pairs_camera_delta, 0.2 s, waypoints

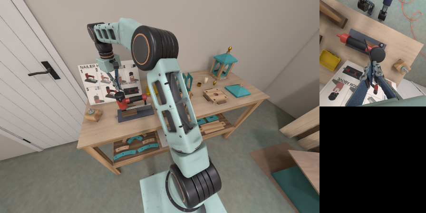R -257 -120 654, 0 69 73, -55 61 -58, 3. Base. Camera 615, 0 -69 -72

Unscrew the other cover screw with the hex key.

position x=+1 y=+0 z=+1 rotation rx=-0.5 ry=-20.0 rz=-21.4 grip=-3 | base forward=+0 left=+0 turn_left=+0.0
